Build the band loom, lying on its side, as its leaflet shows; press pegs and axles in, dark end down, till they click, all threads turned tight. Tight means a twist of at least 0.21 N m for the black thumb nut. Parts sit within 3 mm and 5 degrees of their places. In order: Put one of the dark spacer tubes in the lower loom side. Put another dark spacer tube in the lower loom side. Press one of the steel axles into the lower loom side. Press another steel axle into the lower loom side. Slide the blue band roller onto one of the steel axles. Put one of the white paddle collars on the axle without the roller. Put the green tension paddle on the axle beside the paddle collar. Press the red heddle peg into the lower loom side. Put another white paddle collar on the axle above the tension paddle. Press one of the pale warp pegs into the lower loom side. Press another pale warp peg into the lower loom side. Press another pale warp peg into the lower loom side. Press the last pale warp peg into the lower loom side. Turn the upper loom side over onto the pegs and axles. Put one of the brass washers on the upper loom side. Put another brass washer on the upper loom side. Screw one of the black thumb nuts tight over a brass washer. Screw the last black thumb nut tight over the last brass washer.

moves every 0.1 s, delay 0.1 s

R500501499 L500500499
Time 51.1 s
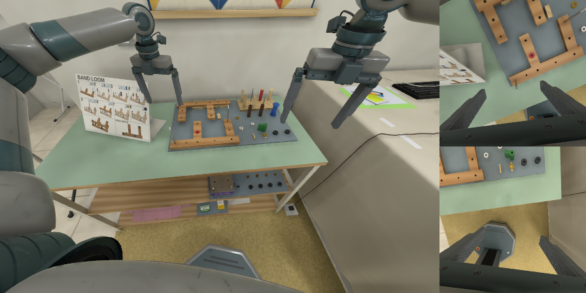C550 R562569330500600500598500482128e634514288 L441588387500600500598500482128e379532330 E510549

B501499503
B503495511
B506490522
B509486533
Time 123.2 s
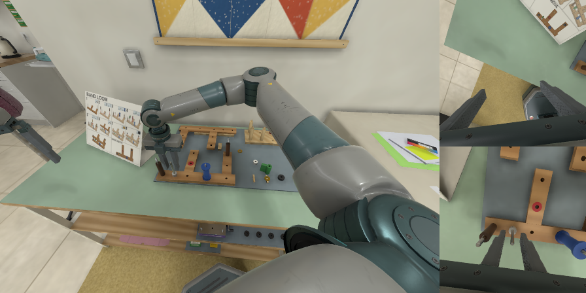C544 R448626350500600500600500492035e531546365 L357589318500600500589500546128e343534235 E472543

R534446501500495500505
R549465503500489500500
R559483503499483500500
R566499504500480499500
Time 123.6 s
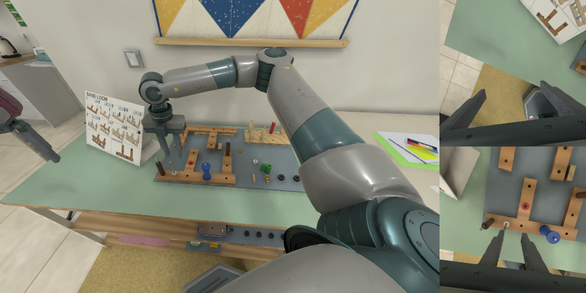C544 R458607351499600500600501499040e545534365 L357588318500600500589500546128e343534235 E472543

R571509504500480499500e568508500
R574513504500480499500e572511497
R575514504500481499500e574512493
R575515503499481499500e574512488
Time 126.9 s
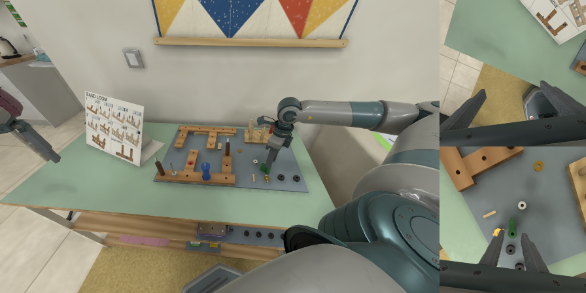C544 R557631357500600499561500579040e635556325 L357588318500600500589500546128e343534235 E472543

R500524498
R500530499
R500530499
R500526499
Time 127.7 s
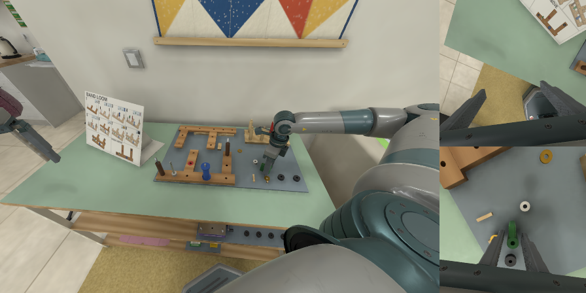C544 R557643357500600499561500579040e634558327 L357588318500600500589500546128e343534235 E472543

hold
R500501499501500500460
hold
hold
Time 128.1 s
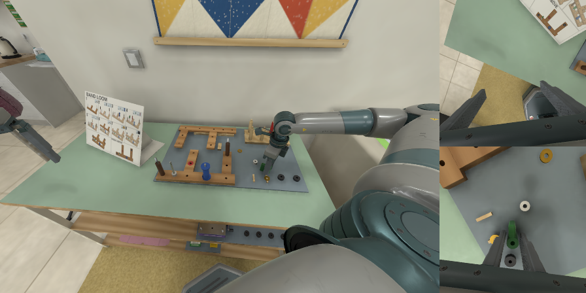C544 R557643357500600500561500579023e634558327 L357588318500600500589500546128e343534235 E472543

hold
R500499499
R500491499
R499480499
R495463499e500490501
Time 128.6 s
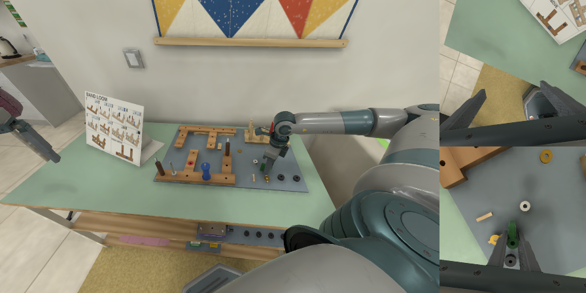C544 R557643356500600500561500579022e634558327 L357588318500600500589500546128e343534235 E472543

R488450498e496486505 Le500498500
R477448498500503500500
R467454497499507500500
R458466496499513500500
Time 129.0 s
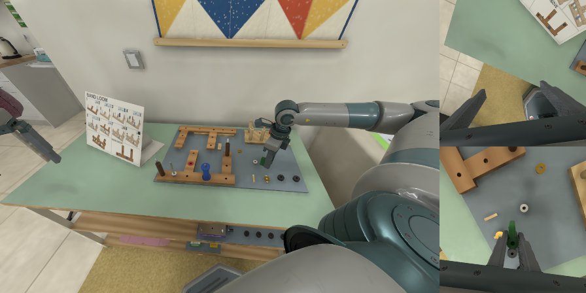C544 R552628356500600501562500578022e631554330 L357589318500600500589500546128e343534235 E472543

R452475496499519500500
R444483495500522500500e453485543
R436487495500523500500e445481546
R429489494500523500500
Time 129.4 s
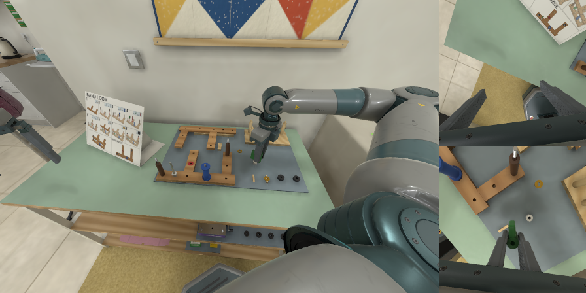C544 R540621356500600500574500567022e622551339 L357589318500600500589500546128e343534235 E472543

R426489494500523500500
R426489494500524501500
R426489493500524501500
R426489493500524501500e426484530
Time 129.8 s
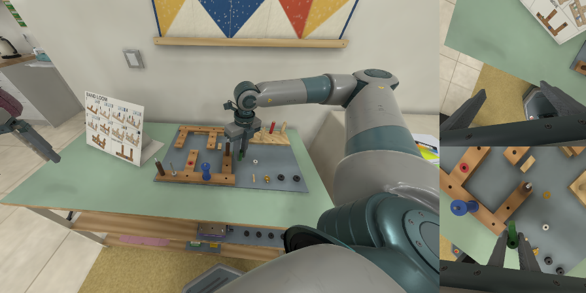C544 R515616354501600500590499544022e596544356 L357589318500600500589500546128e343534235 E472543

R425489493500523501500
R425489494500523501500
R426489494501523501500
R426489494501523501500
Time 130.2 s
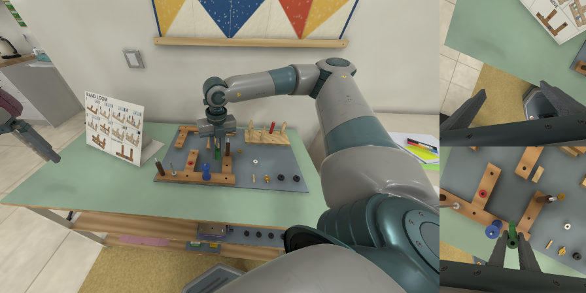C544 R491613353501600499598499519022e572539364 L357589318500600500589500546128e343534235 E472543

R426489493501523501500e424485506
R426489494500523501500
R427489494500523501500
R432490494500523501500
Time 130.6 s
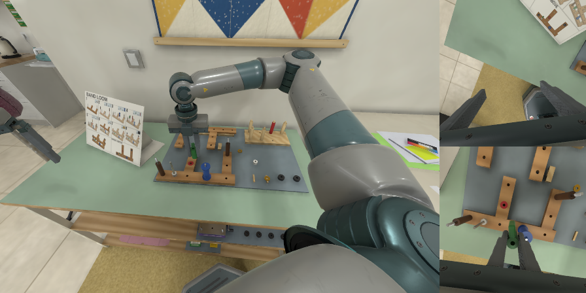C544 R468609351501600500600499494022e548535366 L357589318500600500589500546128e343534235 E472543

R440493495501521501500
R456502496501515501500
R472511497
R487515498
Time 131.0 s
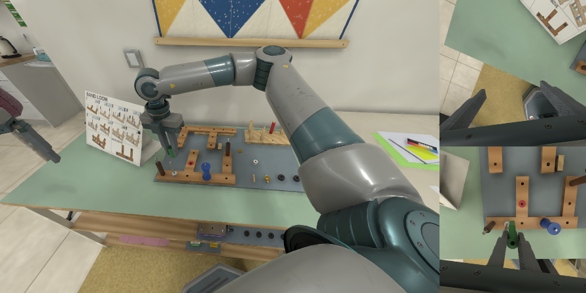C544 R451607350501600500597499475022e535534364 L357589318500600500589500546128e343534235 E472543

R495514499
R499509500
hold
hold
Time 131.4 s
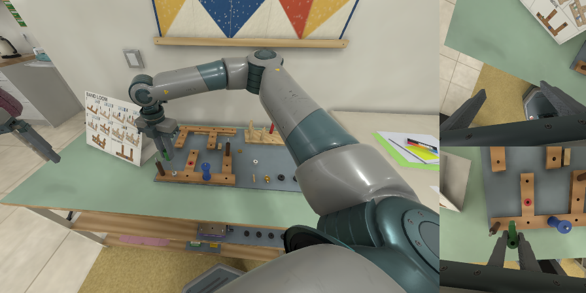C544 R448611350500600500596500472022e531536364 L357589318500600500589500546128e343534235 E472543

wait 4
R502500499
hold
hold
R502500500
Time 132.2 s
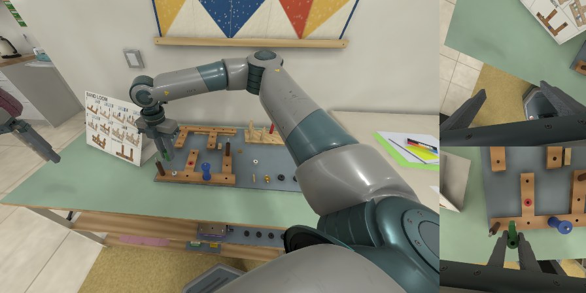C544 R448611350500600500596500472022e531537364 L357589318500600500589500546128e343534235 E472543

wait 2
R501506500
R501512499
R501515499
R501516499
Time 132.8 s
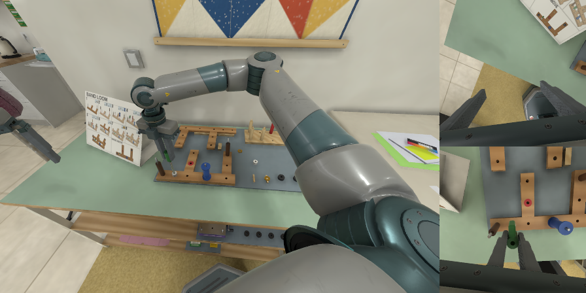C544 R448613350500600500596500472022e531537364 L357589318500600500589500546128e343534235 E472543

R501516500
R501519500e498508501
R501529499e496513501
R501539499
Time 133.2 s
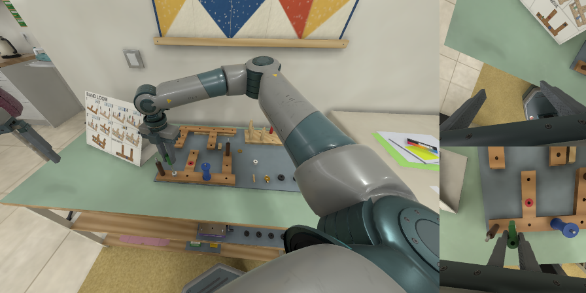C544 R448620350500600500596500472022e531541365 L357589318500600500589500546128e343534235 E472543

R501544499
R501541500
R501532500
R501522499
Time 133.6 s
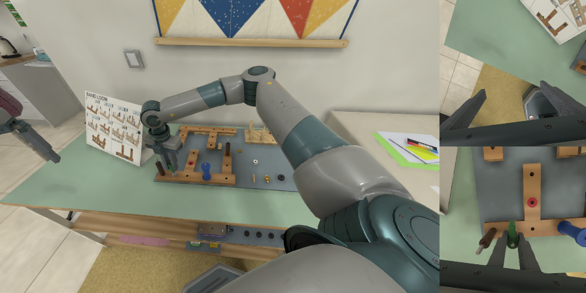C544 R448631350500600500596500472022e530547365 L357589318500600500589500546128e343534235 E472543

hold
R501506499
hold
hold
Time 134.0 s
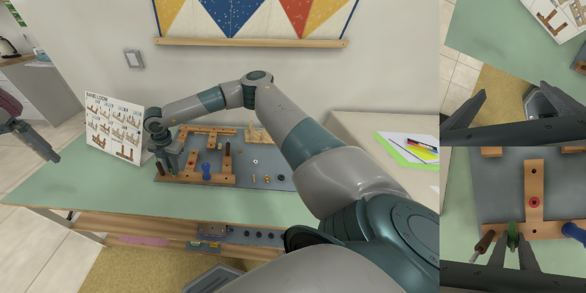C544 R448635350500600500596500472022e529550365 L357589318500600500589500546128e343534235 E472543

hold
R501501500500500500514
hold
hold
hold
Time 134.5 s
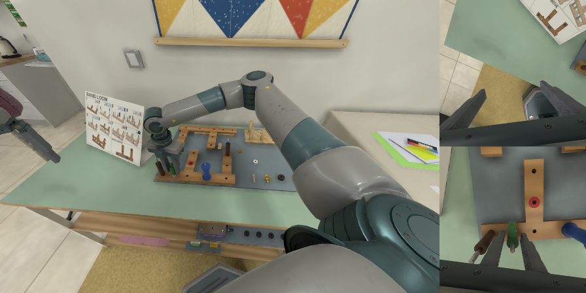C544 R448635350500600500596500472036e529550365 L357589318500600500589500546128e343534235 E472543

R501495499
R501485499
R502469500
R502451500
R508440504
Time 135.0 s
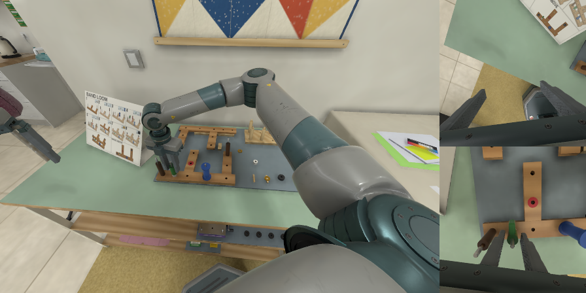C544 R448630350500600500596500472036e530548365 L357589318500600500589500546128e343534235 E472543

R518436509e521460498
R533444518
R548459528500498500500
R559476534499497500500
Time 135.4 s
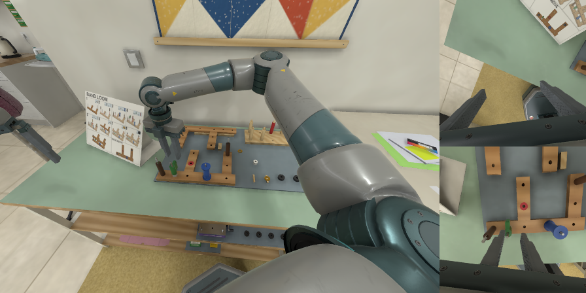C544 R456610355500600500596500472036e540535365 L357589318500600500589500546128e343534235 E472543

R565489538499497500500
R567497539500497500500
R567501539500497499500e564505496
R567502539500497499500e562505493
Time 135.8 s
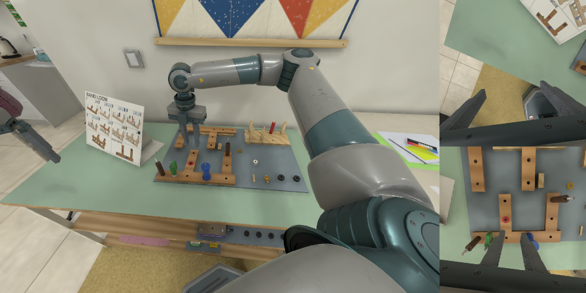C544 R476607367499600500597501476036e561536365 L357589318500600500589500546128e343534235 E472543

R568502539500497499500
R568502539500497499500
R568502539500497500500
R568502539500497500500
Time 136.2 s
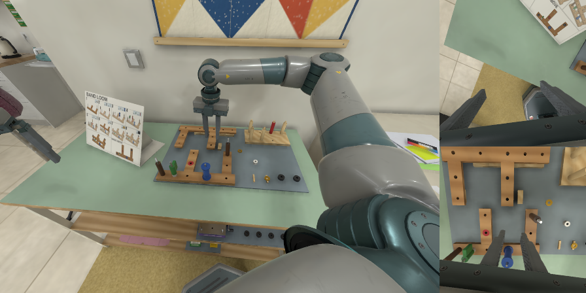C544 R494607378500600500598500479036e576538363 L357589318500600500589500546128e343534235 E472543

R568502539501497500500e548507484
R568502539501497499500e544504483
R567502539501497499500
R567502539
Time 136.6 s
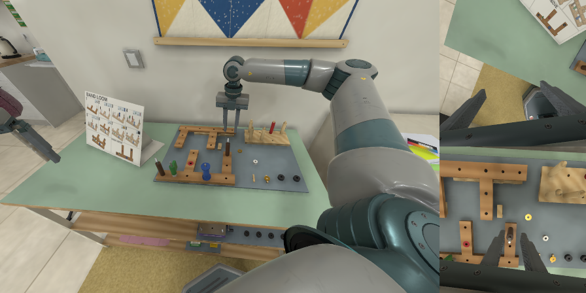C544 R517608392499600500598501483036e595541356 L357588318500600500589500546128e343534235 E472543

R567502539500497499500
R568502539500497499500
R567502539500497500500
R567502539501497500500e521504488
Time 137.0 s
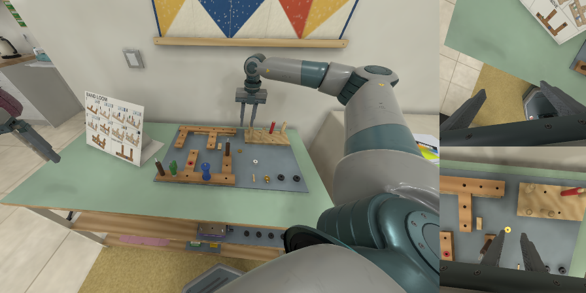C544 R538608404499600499599500486036e605544351 L357588318500600500589500546128e343534235 E472543

R568502539501497500500
R568502539501497499500
R568502539501497499500
R566502539501497499500
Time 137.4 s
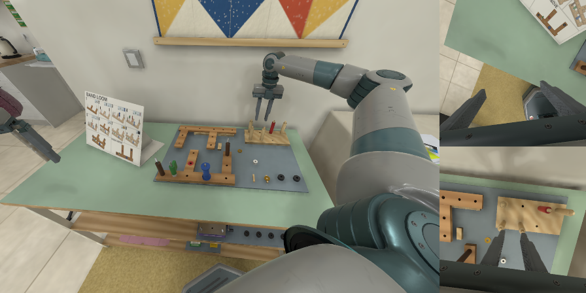C544 R559609416499600499599501489036e610545348 L357588318500600500589500546128e343534235 E472543

R564502538501497499500
R553508531
R537517521
R520522511
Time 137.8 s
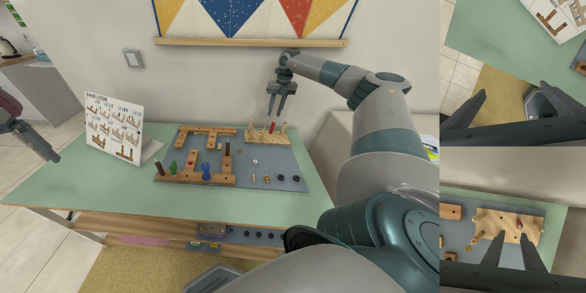C544 R576610426499600499600501492036e610546348 L357588318500600500589500546128e343534235 E472543

R509520505
R503514501
hold
hold
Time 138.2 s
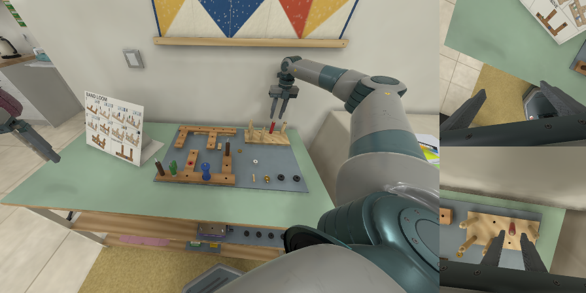C544 R579616428500600500600500492036e609549349 L357588318500600500589500546128e343534235 E472543

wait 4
R499500499
R498500498e499496500
hold
hold
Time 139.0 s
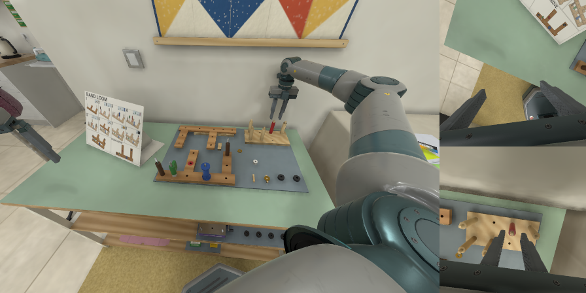C544 R579616428500600500600500492036e610548349 L357588318500600500589500546128e343534235 E472543

hold
hold
hold
R500507499
R500517499
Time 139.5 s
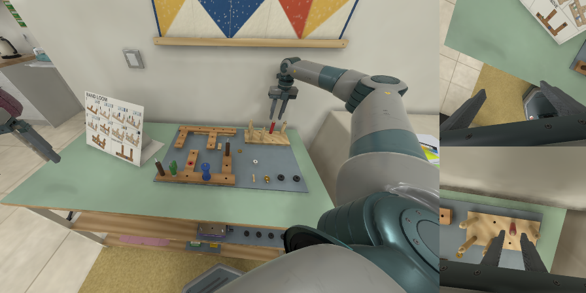C544 R579616428500600500600500492036e610548349 L357589318500600500589500546128e343534235 E472543

R500530499
R501539499
R500540499
R500534498
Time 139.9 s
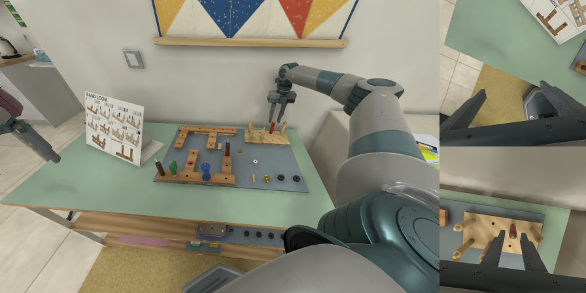C544 R579625428500600500600500492036e609552349 L357589318500600500589500546128e343534235 E472543

R500523499
R500513499
hold
hold
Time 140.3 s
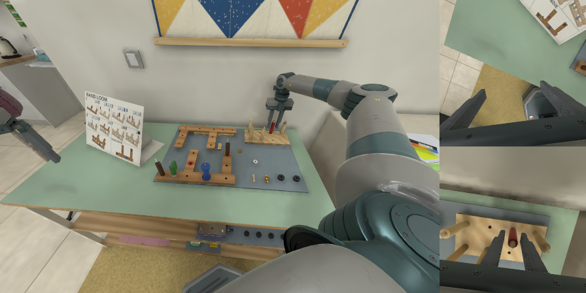C544 R579633428500600500600500492036e609554349 L357589318500600500589500546128e343534235 E472543

hold
R500500499500500500463
hold
hold
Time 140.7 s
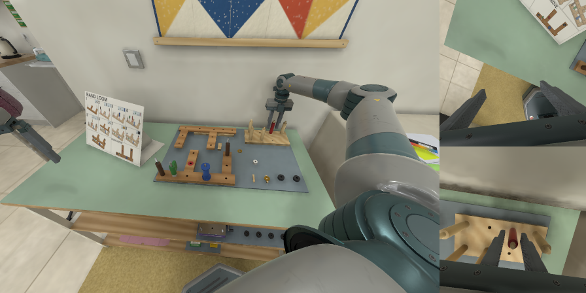C544 R579633428500600500600500492035e609555349 L357589318500600500589500546128e343534235 E472543

hold
R500499499
R500490499
R500479499
R500460499
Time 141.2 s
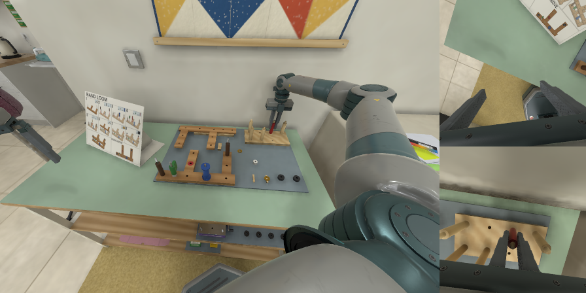C544 R579632428500600500600500492019e609554349 L357589318500600500589500546128e343534235 E472543

R500445498
R497433497e498474500
R492430494e497472499
R478437487
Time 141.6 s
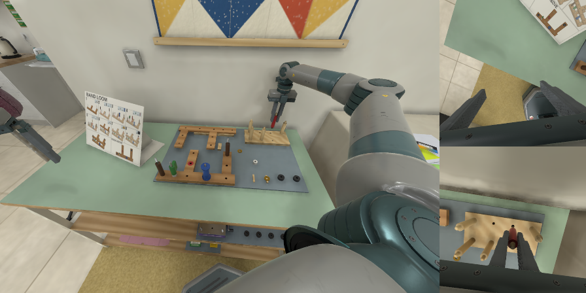C544 R578615428500600500600500492019e610547349 L357589318500600500589500546128e343534235 E472543

R464450479
R449470471
R441489467
R436502464
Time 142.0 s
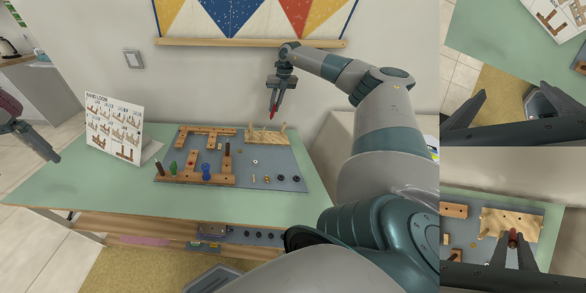C544 R569601423500600500600500492019e609543348 L357589318500600500589500546128e343534235 E472543

R434510463e488497507
R433513463
R432514462
R432513463
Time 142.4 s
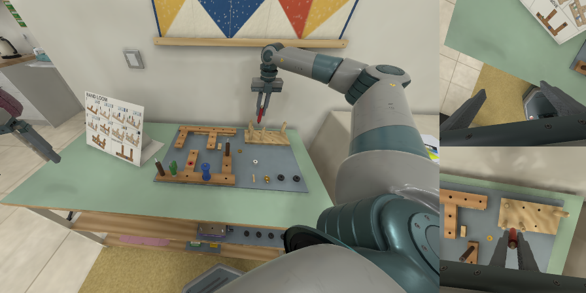C544 R549602413501600500600499492019e606542350 L357589318500600500589500546128e343534235 E472543

R432514462
R433514463
R433514463e466497516
R434514463
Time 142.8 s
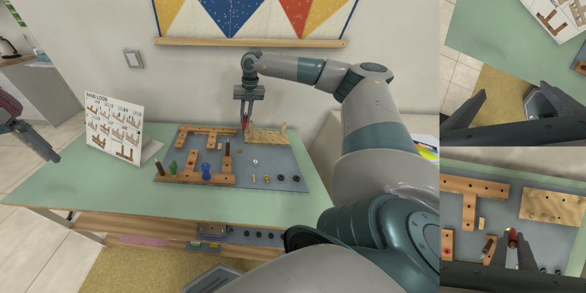C544 R528606402501600500600499492019e599542355 L357589318500600500589500546128e343534235 E472543

R434513463
R434513462
R433514463
R433514463e448500515
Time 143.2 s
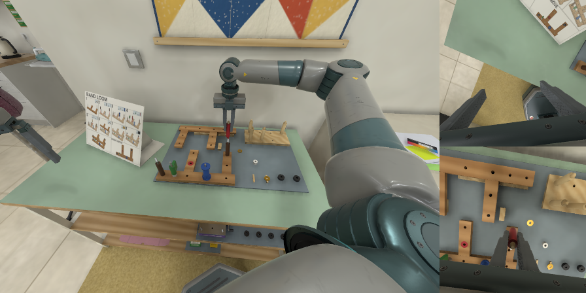C544 R508610391501600500600499492019e586541360 L357589318500600500589500546128e343534235 E472543

R433514463e446498513
R434513463
R434513463
R436513464
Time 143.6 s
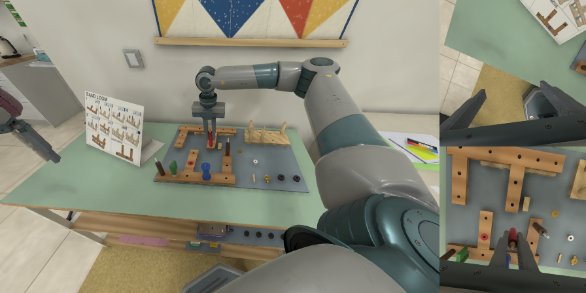C544 R486614380501600500600499492019e569541365 L357589318500600500589500546128e343534235 E472543

R441514467
R455517474
R470521482
R485520491
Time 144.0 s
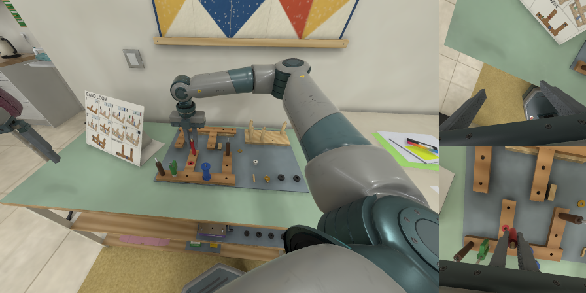C544 R466619369501600500600499492019e550543367 L357589318500600500589500546128e343534235 E472543

R494516496
R499510498
hold
hold
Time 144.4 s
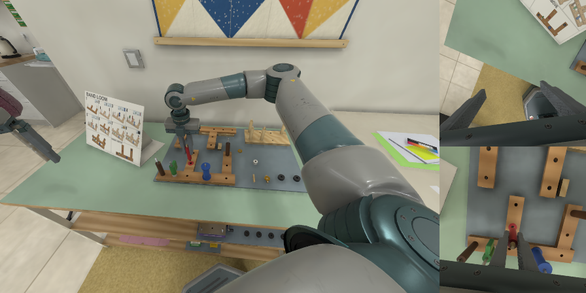C544 R464624367500600500600500492019e548546367 L357588318500600500589500546128e343534235 E472543

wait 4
R501501500
R502501500
hold
hold
hold
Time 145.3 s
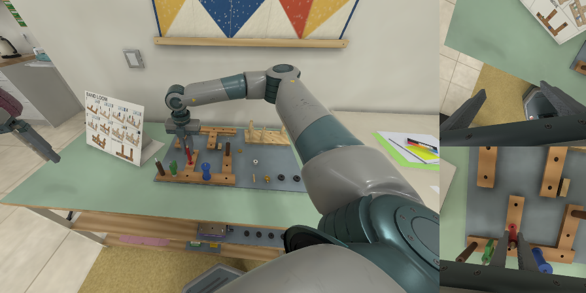C544 R464624368500600500600500492019e548546367 L357588318500600500589500546128e343534235 E472543

hold
R500505499
R500510499
R500513499
R501514500
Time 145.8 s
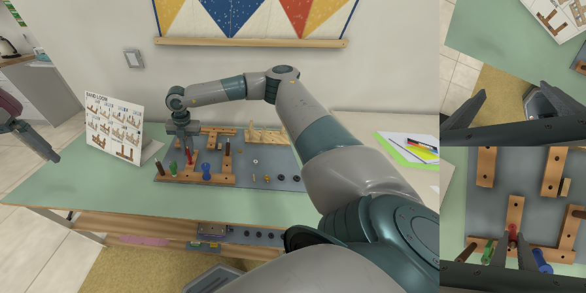C544 R464626368500600500600500492019e548547367 L357588318500600500589500546128e343534235 E472543

R501513499
R501513499
R501514499e498503500
R501515499e498503500
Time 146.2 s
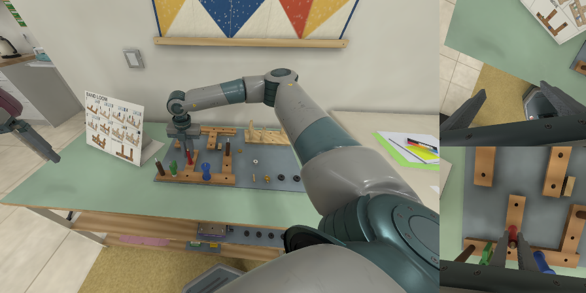C544 R464630368500600500600500492019e548549367 L357588318500600500589500546128e343534235 E472543

R501516499e497505500
R501516499
hold
hold
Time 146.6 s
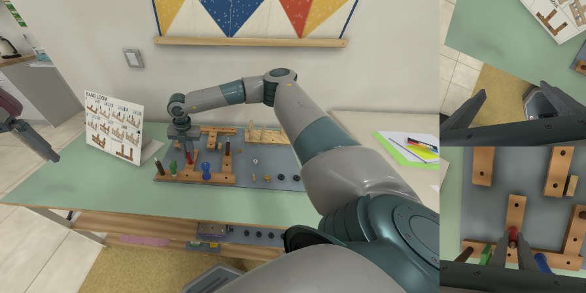C544 R463632368500600500600500492019e547549368 L357588318500600500589500546128e343533236 E472543

R501506499
R502501499
R502500499
hold
hold
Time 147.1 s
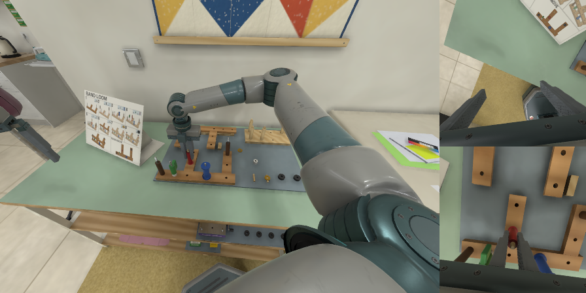C544 R464631368500600500600500492019e547549367 L357588318500600500589500546128e343533235 E472543

R501500499
hold
hold
R501500499500499500514
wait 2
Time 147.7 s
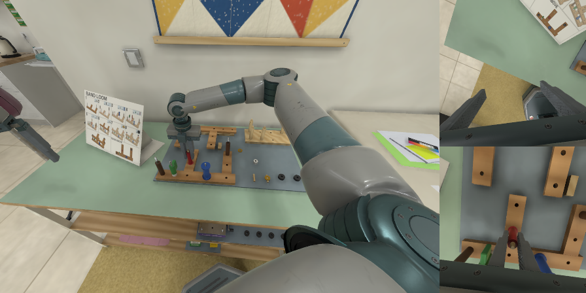C544 R464631367500600500600500492033e547549367 L357588318500600500589500546128e343533235 E472543

hold
R501496500
R501487500
R501472500
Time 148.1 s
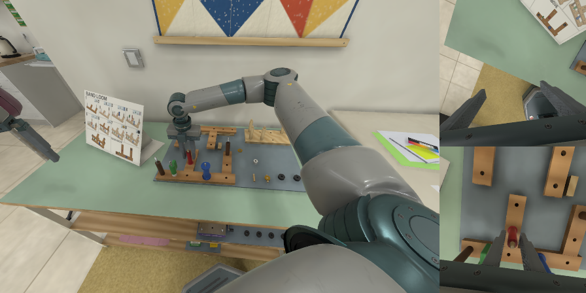C544 R464630368500600500600500492033e548548367 L357588318500600500589500546128e343533235 E472543

R501455499
R508444499
R520441500
R537453501500500500505
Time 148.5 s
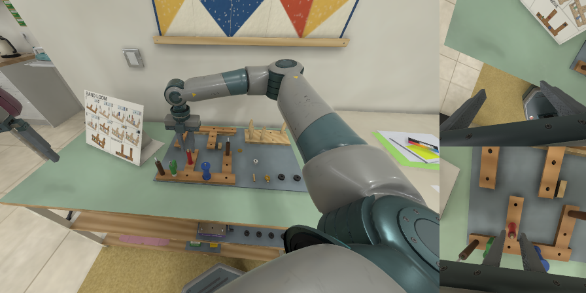C544 R465617368500600500600500493033e549543367 L357588318500600500589500546128e343533235 E472543

R553474502e551484494
R564496502
R569511503
R570520503
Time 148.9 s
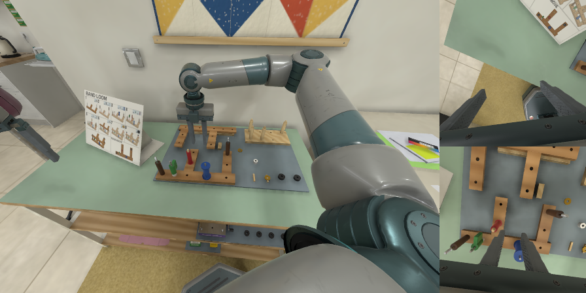C544 R483609368499600500600501492038e568537364 L357587318500600500589500546128e343533235 E472543

R570524503
R570525502
R570526502e565516479
R570525502
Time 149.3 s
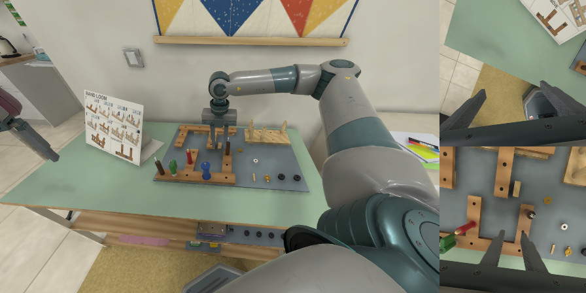C544 R502615369499600500600501493038e584542361 L357587318500600500589500546128e343533235 E472543

R570525502
R570525502
R570526502
R568526502
